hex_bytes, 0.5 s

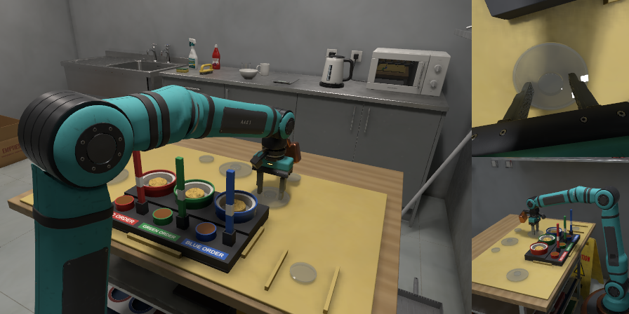R 117 493 841, 0 100 1, -89 -1 45, 58. Camera 527, 1 41 91, 100 -2 0

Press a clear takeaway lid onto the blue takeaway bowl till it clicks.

8028077F981A803800A98
